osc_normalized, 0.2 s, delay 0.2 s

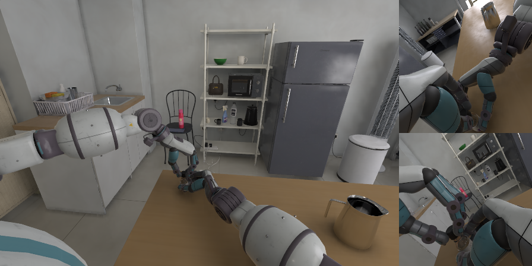R 552 610 32, -46 80 -39, 87 50 0, 24, tips 22 35 153, 30 78 154, 6 81 154. L 547 608 88, 0 1 -100, -90 43 0, 13, tips 22 -41 153, 30 -74 154, 6 -76 154. Camera 205 72 531, 57 72 -40, 79 -62 0

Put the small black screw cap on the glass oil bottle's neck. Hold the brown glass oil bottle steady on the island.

[-0.002, 0.001, 0.000, 0.000, 0.000, 0.000, 0.85, 0.000, 0.000, 0.000, 0.000, 0.000, 0.000, 0.000, 0.000, 0.000, -0.008, 0.010, -0.003, 0.001, 0.008, -0.556, 1.00, 0.000, 0.000, 0.000, 0.000, 0.000, 0.000, 0.000, 0.000, 0.000]
